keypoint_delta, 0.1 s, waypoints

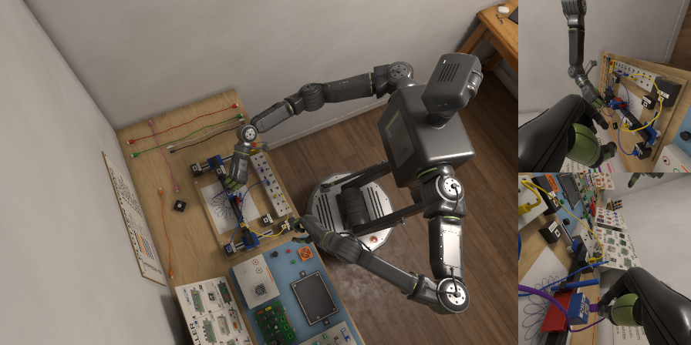R -71 1298 469, -53 76 -38, 28 -27 -92, 0, tips 11 44 125, 16 53 126, 7 45 64, -10 43 57, -22 42 52. L 154 1179 270, -65 75 -11, 16 0 -99, 12, tips 15 -28 124, 15 -66 126, 7 -44 74, -10 -40 66, -22 -39 60. Base. Camera 1424, 3 92 38, 100 -3 0

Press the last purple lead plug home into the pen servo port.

R500510501501504506503501497t504511497i502487495m500500500r499501498l500500500 L499500500499500505501500496t500501500i499499499m500500500r500500500l500500500 B500500500
